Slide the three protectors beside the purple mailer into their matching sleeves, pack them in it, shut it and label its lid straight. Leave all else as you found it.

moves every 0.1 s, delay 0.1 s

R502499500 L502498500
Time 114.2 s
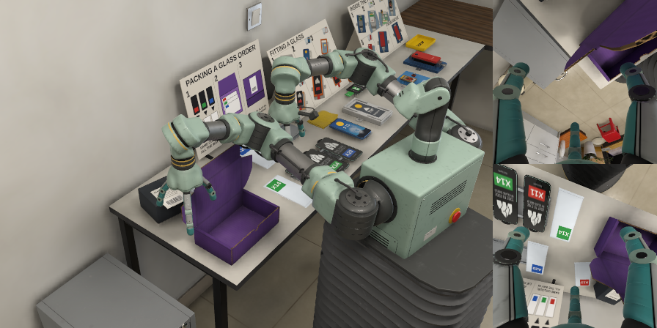C536 R527730589500600500423500436142t500418647i571541647m429541647e589682620 L461735517500600500577500564142t500582647i571459647m429459647e510702560

R502497500 L502497500
R502494500e499496500 L502493500e500497500
R501488500e499491500 L501488500e499492500
R501482499e499484500 L501482500e499486500
R502477499e499479500 L501477499e499481500
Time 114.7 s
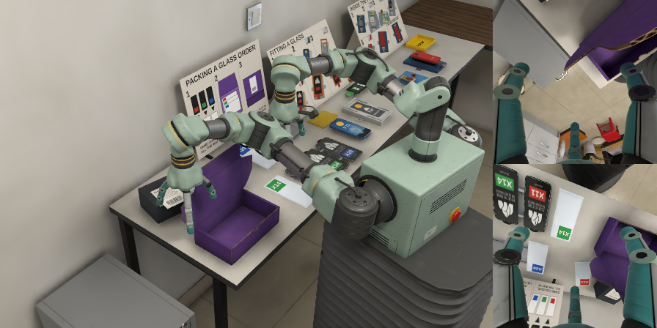C536 R527729589500600500423500436142t500418647i571541647m429541647e589681620 L461733517500600500577500564142t500582647i571459647m429459647e510700560

R502472499e499474499 L502472499e500475500
R502467500e500471498 L502466499e500470500
R502468500e499472498 L502467500e500472500
R502469500e499473499 L502469500e500474500
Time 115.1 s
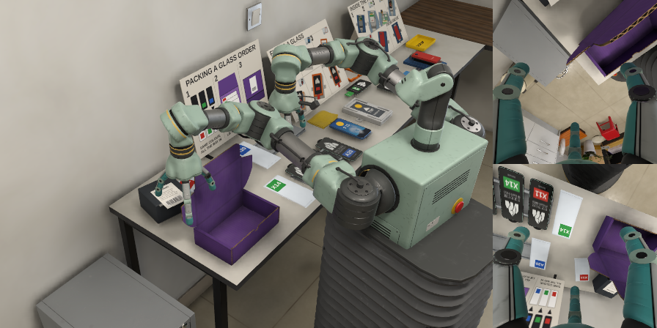C536 R527720589500600500423500436142t500418647i571541647m429541647e589672620 L461725517500600500577500564142t500582647i571459647m429459647e510691560

R501472500e499475500 L501471500e499476500
R501472500e499474500 L501472500e499475500
R501472499e499474500 L501472500e500475500
R502471499e499474500 L502471500e500475500
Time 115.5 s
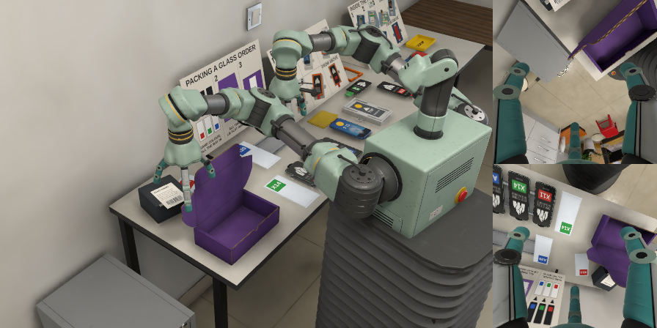C536 R527710589500600500423500436142t500418647i571541647m429541647e589663620 L461715517500600500577500564142t500582647i571459647m429459647e510682560

R502471499e499473500 L502470500e500474500
R502471500e499473500 L502470499e500474500
R502471500e499473500 L502470499e500474500
R502470500e499473500 L502470500e500474500
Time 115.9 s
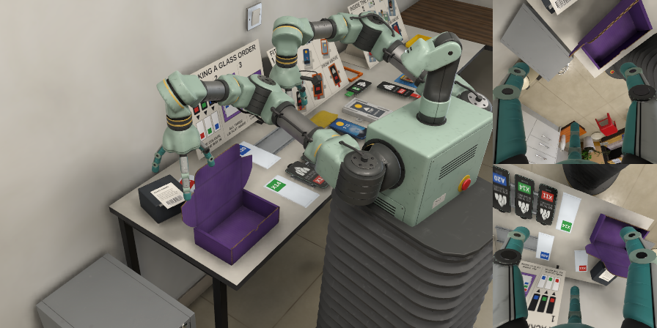C536 R527701589500600500423500436142t500418647i571541647m429541647e589653620 L461705517500600500577500564142t500582647i571459647m429459647e510672560

R502471500e499473500 L502470500e499475500
R502470500e499472500 L502469500e500474500
R502471500e499473500 L502471500e499475500
R502471500e499473500 L501471499e499474500
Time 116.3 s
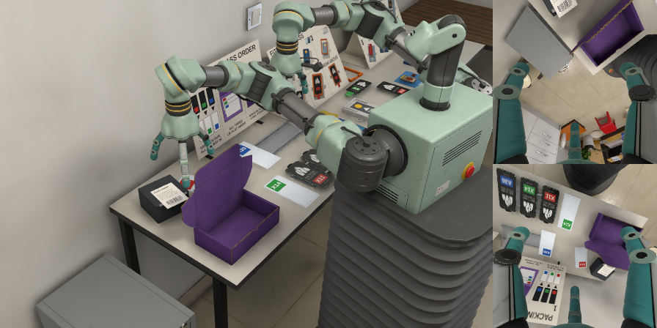C536 R527691589500600500423500436142t500418647i571541647m429541647e589643620 L461695517500600500577500564142t500582647i571459647m429459647e510662560

R502471499e499473500 L501471500e499474500
R502470499e499472499 L502469499e500473500
R502471499e499474499 L502471500e500475500
R502474500e499477500 L502473500e500478500
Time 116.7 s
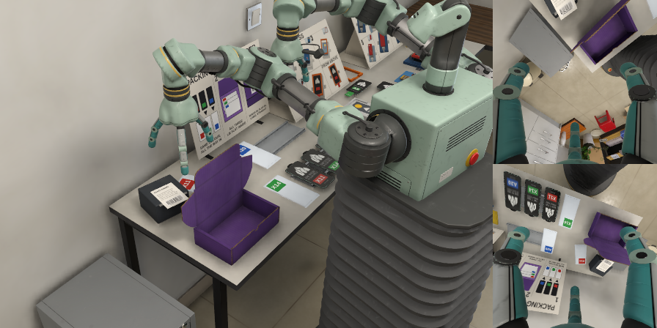C536 R527681589500600500423500436142t500418647i571541647m429541647e589633620 L461686517500600500577500564142t500582647i571459647m429459647e510652560

R502477500e498479501 L502477500e499481501
R502482500e498482502 L502481500e499484501
R502487500 L502487500
hold
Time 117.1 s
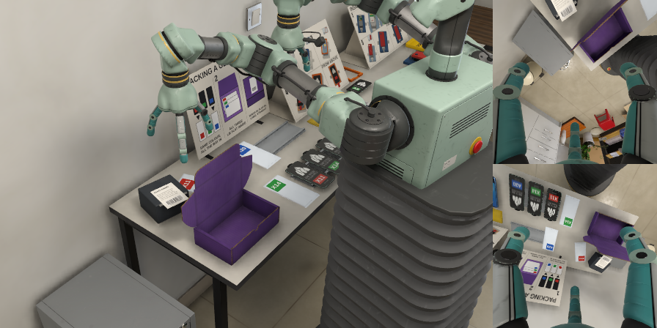C536 R527673589500600500423500436142t500418647i571541647m429541647e589625620 L461678517500600500577500564142t500582647i571459647m429459647e510644560

hold
hold
hold
R502497499
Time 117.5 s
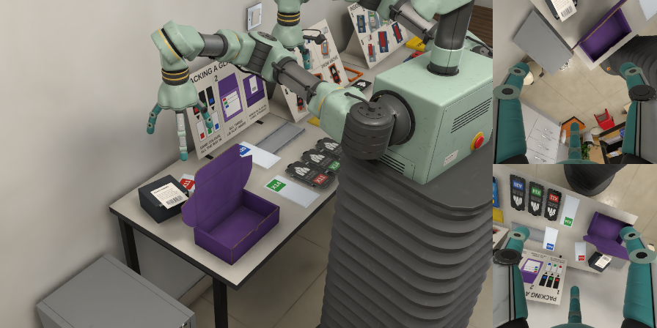C536 R527672589500600500423500436142t500418647i571541647m429541647e589624620 L461677517501600500577500564142t500582647i571459647m429459647e510643560

L502497499
B500500498
B503499489
B507498473
B512496455
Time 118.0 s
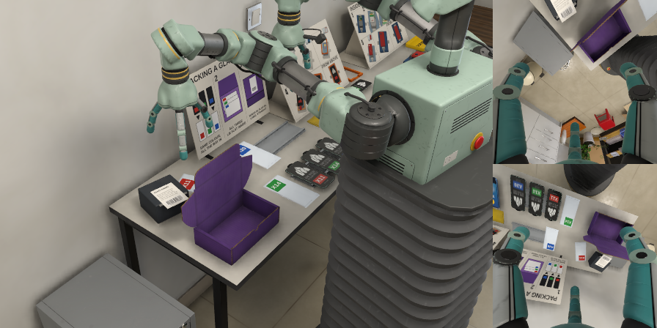C536 R528672589500600500423500437142t500418647i571541647m429541647e590624621 L461676518500600500577500563142t500582647i571459647m429459647e510643561

B515495441
B517494434
B517494433
B515494439
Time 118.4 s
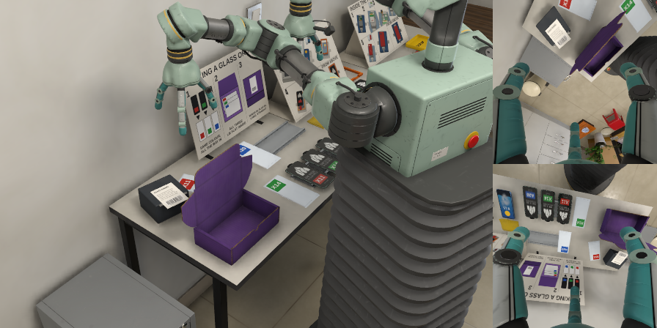C536 R538672608500600500414500449142t500418647i571541647m429541647e605624629 L461677548501600500586500551142t500582647i571459647m429459647e517643582

B512496450
B508497466
hold
hold
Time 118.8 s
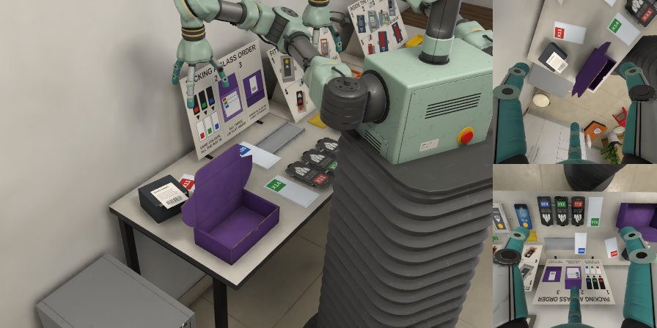C536 R551672623500600500407500463142t500418647i571541647m429541647e620624634 L466676575500600499593500538142t500582647i571459647m429459647e525643601

hold
hold
hold
hold
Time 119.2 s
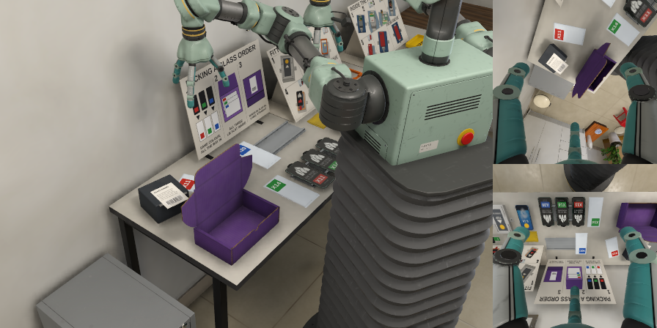C536 R551671622500600500407500463142t500418647i571541647m429541647e620624634 L466676575500600500593500537142t500582647i571459647m429459647e526643601

hold
hold
hold
hold
